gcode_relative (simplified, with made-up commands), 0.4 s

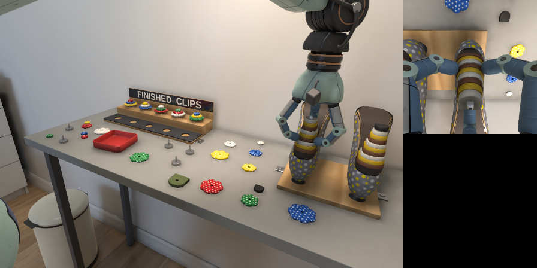R 445 -477 922, 0 1 -100, 51 86 1, 35, tips 0 -25 132, 22 13 133, -22 12 133. Base. Camera -83 -496 1136, 81 42 -40, 47 -88 2

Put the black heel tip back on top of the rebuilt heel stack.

G91 G1 X0.0 Y0.0 Z0.0 A0.0 B0.0 C0.0 S47.7
M100 (thumb) 0.0 -5.5 0.2
M100 (index) 4.6 2.4 0.3
M100 (middle) -4.7 3.4 0.3
